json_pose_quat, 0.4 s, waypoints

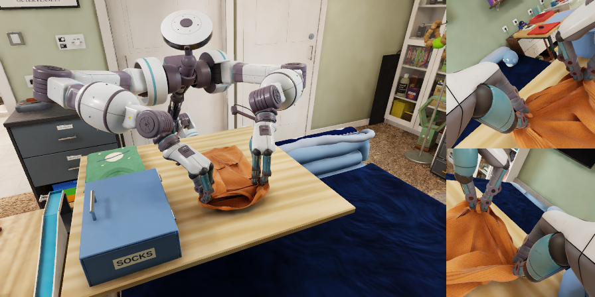R 877 -305 916, 16 12 -98, 95 24 19, 0, tips 20 46 154, 29 64 155, 6 66 155. L 921 -146 940, 11 -16 -98, -85 50 -17, 0, tips 19 -46 154, 31 -64 155, 5 -64 156. Base. Camera 1467 -595 1407, -76 46 -46, 53 85 -2
{"right": {"position": [0.877, -0.305, 0.916], "rotation": [0.026, 0.608, 0.788, 0.098], "gripper": 0.000, "thumb": [0.020, 0.046, 0.154], "index": [0.029, 0.064, 0.155], "middle": [0.006, 0.066, 0.155]}, "left": {"position": [0.921, -0.146, 0.940], "rotation": [0.008, -0.493, 0.865, -0.096], "gripper": 0.000, "thumb": [0.019, -0.046, 0.154], "index": [0.031, -0.064, 0.155], "middle": [0.005, -0.064, 0.156]}, "base": [0.000, 0.000, 0.000]}

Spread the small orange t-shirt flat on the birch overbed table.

{"right": {"thumb": [0.024, 0.080, 0.141], "index": [0.029, 0.041, 0.145], "middle": [0.007, 0.055, 0.149]}, "left": {"position": [0.925, -0.134, 0.941], "thumb": [0.022, -0.054, 0.152], "index": [0.030, -0.060, 0.154], "middle": [0.005, -0.060, 0.154]}}
